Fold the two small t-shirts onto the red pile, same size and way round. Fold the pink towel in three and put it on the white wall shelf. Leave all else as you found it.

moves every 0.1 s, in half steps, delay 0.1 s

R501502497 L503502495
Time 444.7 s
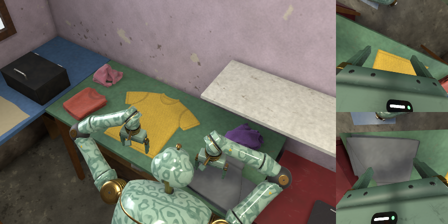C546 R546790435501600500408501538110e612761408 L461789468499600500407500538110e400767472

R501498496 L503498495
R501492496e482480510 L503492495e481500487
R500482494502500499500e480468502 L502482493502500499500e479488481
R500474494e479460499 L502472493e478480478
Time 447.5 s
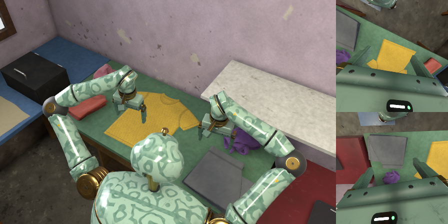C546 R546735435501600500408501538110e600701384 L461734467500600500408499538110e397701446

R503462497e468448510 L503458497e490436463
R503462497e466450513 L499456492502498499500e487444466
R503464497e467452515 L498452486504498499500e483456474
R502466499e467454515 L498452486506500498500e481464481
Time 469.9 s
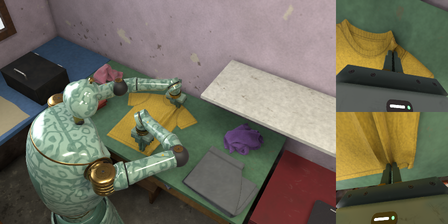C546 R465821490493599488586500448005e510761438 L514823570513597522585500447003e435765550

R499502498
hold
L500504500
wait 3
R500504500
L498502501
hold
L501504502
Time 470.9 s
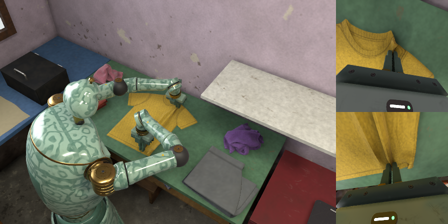C546 R465821490493599488586500448005e510761438 L513823570513597522585500447003e434765551

R499502498
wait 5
L500502500
hold
R500504500
L500504500
hold
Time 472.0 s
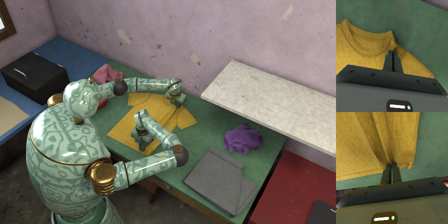C546 R465821490493599488586500448005e510761438 L514823570513597522585500447003e435765551

R500502500
hold
hold
hold
hold
R499504498
hold
hold
hold
hold
hold
R500502500
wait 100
R500502500500500500507
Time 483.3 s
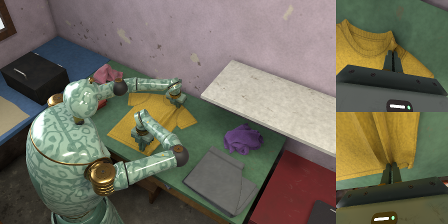C546 R465821490493599488586500448005e510761438 L514823570513597522585500447003e435765551

hold
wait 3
R499504498
R499504498500500500494
R499504498500500500494
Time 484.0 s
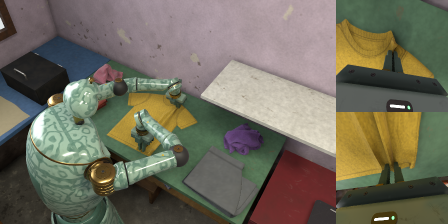C546 R465821490493599488586500448012e510761438 L514823570513597522585500447003e435765551

hold
hold
hold
hold
hold
R500502500
hold
R499504498
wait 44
R496494501 L497494503
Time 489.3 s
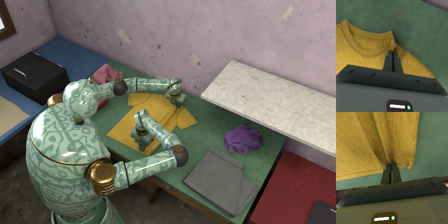C546 R465821490493599489586500448005e510761437 L514823570513597522585500447003e435765551

R491484505 L491484505
R486470509 L486470509
R482462510 L480460511
R480460511 L478460511
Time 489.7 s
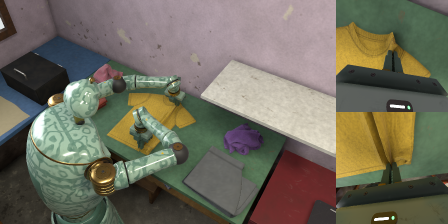C546 R463817492493599488586500448004e510759439 L512818572513597522585500447003e433763554

R478462511 L478462511
R475462514 L477464512
R473462515 L475462514
R473464515 L473464515
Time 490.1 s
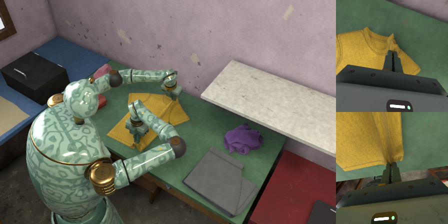C546 R458808495493599488586500448004e508754444 L507810575513597522585500447003e428759560

R473466515 L473466515
R472466517 L471466516
R472466517 L472466517
R473468515 L472466517
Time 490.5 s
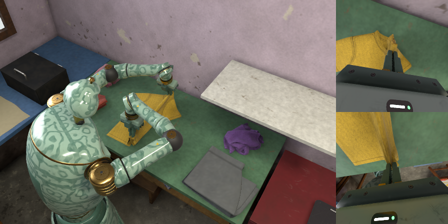C546 R452800499493599488586500448004e504750449 L501803578513597522585500447003e422754565

R475470514 L471468516
R475470514 L473466515
R475472514 L473468515
R477472514 L471468516
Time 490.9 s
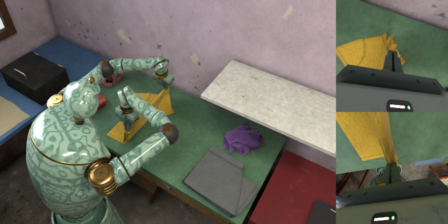C546 R446794502493599488586500448004e500745454 L495795582513597522585500447003e416750570

R477472514 L471468516
R475474514 L471466516
R477474514 L470468516
R477476514 L470468516
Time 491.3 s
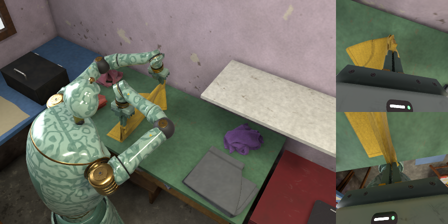C546 R441788505493599488586500448004e495741458 L489788586513597522585500447003e410746573

R477478514 L472468517
R478480511 L473472515
R482482510 L477478512
R488486508 L482482510
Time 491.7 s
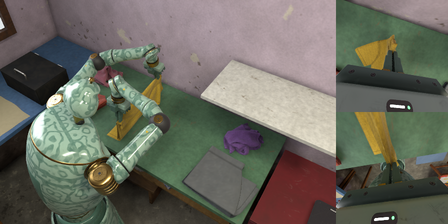C546 R437783508493599488586500448004e491738462 L483782589513597522585500447003e405743575

R491492505 L487486506
hold
L498498501
hold
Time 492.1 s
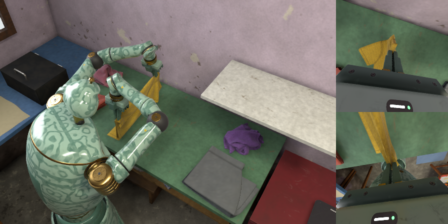C546 R435782509493599488586500448004e489737463 L480780591513597522585500448003e402741576

R499498498
hold
hold
hold
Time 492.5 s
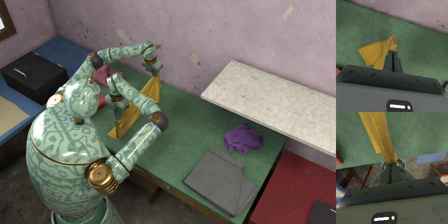C546 R435782509493599488586500448004e489737463 L480780591513597522585500448003e402741576

R497498499
hold
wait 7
R504504494 L505504496
R510510491 L512510492
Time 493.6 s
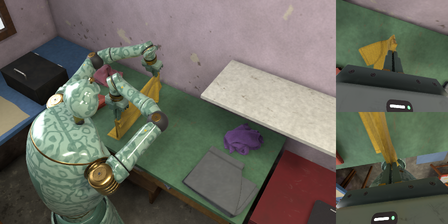C546 R435782509493599488586500448004e489737463 L480780591513597522585500448003e402741576

R517518488 L519518488
R520524485 L524524484
R522524484 L525526481
R520524483 L525526481
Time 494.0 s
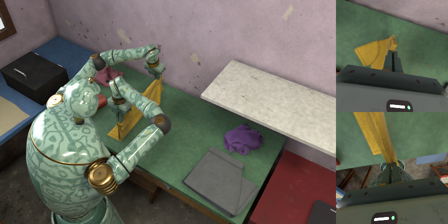C546 R439786507493599488586500448004e492739461 L485784588513597522585500448003e406743575

R522524482 L526526483
R522524484 L526526483
R522526484 L525528481
R522524484e521524481 L525526481
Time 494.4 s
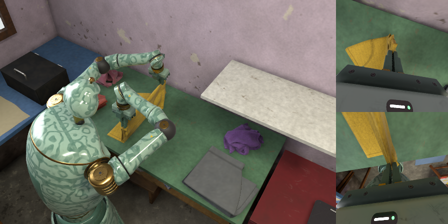C546 R444791503493599488586500448004e497743457 L490790585513597522585500447003e412747572

R522524482 L524526482502500499500
R522524484501500502500 L524526484504500499500
R520524485501500504500 L524526484506500500500
R520524485504500505500 L524526484507500502500
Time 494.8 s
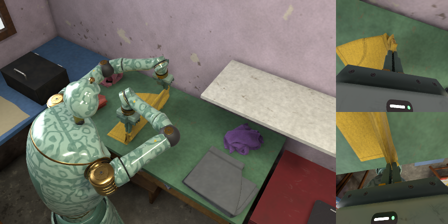C546 R449797500492599488586501448004e502748452 L496797581513596523585501448003e417750569

R520524485504500505500 L524526484509500501500
R522524484504500505500 L524526484509502501500
R520526485504500505500 L522526484509502503500
R520526485504502505500 L523526486509500503500
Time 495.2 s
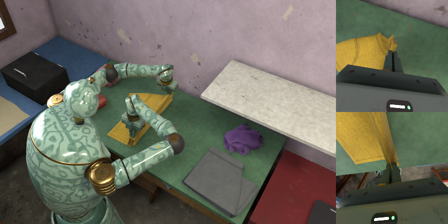C546 R454803497488599491585506448004e506753446 L502803577512595528585505447003e423753564

R522526484504502505500 L524528484509500501500
R522524484504500505500 L524528484509500501500
R520526485504500505500 L522528484509500503500
R520526485504500505500 L522526484509500503500
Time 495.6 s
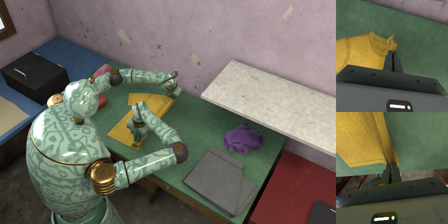C546 R459809494484598494585511448004e510758438 L507810574510593535585511448003e430756558

R518528486504500507500 L522528484509500503500
R518528486504500507500 L521528487509500503500
R517526488504500505500 L519524488509502503500
R515522489504500505500 L515520489507502502500
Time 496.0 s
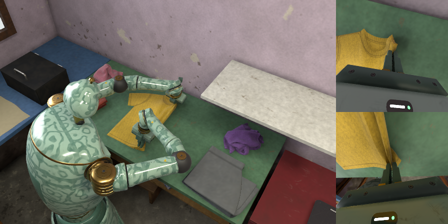C546 R464815491479598497584517448004e513764430 L512816571507591541584517449003e436760549

R512516492 L512516492504500501500
R506510494501500502500 L509510495503500501500
R501504497 L503504497503500501500
hold
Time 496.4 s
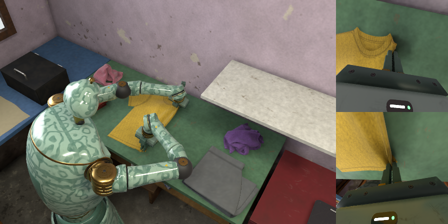C546 R467819489476597499583520449004e514767426 L515820569506590544584520449003e440763542

hold
R499500498
hold
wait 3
R500498500501500502523 L498498501500500500524
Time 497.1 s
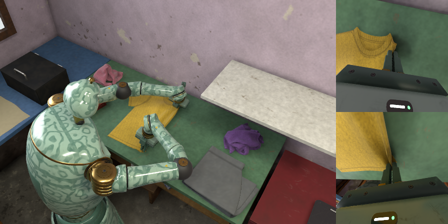C546 R467819489476597499583520449004e514767426 L515820569505589545584520449003e440763541

hold
R500500500500500500500
R497500499
hold
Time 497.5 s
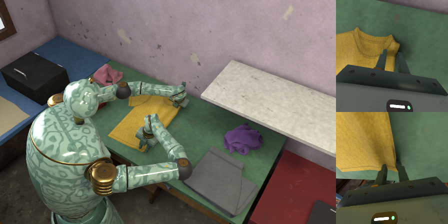C546 R467819489475597499583521449027e514767425 L515820569505589544584520449027e440763541

hold
R500498500
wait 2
R501484497500500500503 L503484497500500500503
R503466497500500500506 L505468496500500500506
